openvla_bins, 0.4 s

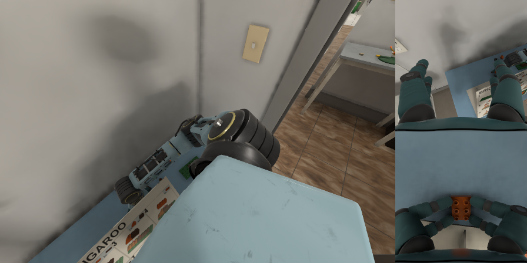R -232 335 656, 0 64 77, 48 -67 56, 25, tips 19 -20 109, 19 21 110, -19 21 110, -19 -20 109. L -434 291 114, -38 -18 91, 88 -37 29, 112, tips 19 66 131, 19 -66 131, -19 -66 131, -19 66 131. Base. Head -67 50. Camera 713, 0 -65 -76

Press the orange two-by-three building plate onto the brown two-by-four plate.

127 126 127 128 128 128 12 128 133 125 128 121 124 128 121 124 128 135 124 128 128 128 128 128 128 255 128 128 128 128 128 128 128 128 128 128 128 128 128 128 128 128 128
